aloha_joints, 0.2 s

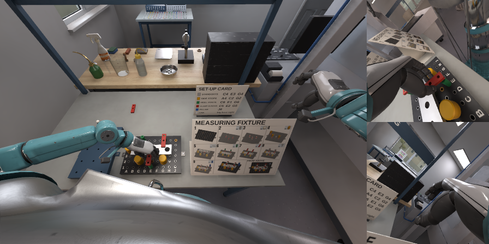R joints 42 63 -39 134 17 -69 62, 502 -269 384, 56 0 -83, 83 0 56, 65, tips 15 6 125, 24 87 125, 7 87 126. L joints 0 65 -33 123 73 -48 -42, 267 228 95, -1 0 -100, -26 97 0, 18, tips 15 -31 124, 24 -64 125, 6 -64 125. Torso joints 472. Base. Head 14 53. Camera 97 18 660, 58 15 -80, 25 -97 0
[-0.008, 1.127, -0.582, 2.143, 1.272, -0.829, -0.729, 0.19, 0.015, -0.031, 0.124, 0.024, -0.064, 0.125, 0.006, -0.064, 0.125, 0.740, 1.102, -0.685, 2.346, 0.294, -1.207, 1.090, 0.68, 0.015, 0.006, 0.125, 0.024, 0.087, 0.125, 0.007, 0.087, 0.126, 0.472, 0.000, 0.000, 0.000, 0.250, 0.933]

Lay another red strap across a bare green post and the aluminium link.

[-0.019, 1.130, -0.579, 2.143, 1.273, -0.810, -0.741, 0.04, 0.016, -0.037, 0.122, 0.024, -0.060, 0.124, 0.006, -0.061, 0.124, 0.739, 1.103, -0.685, 2.346, 0.294, -1.207, 1.090, 0.69, 0.015, 0.006, 0.125, 0.024, 0.086, 0.125, 0.007, 0.087, 0.126, 0.472, 0.000, 0.000, 0.000, 0.249, 0.933]
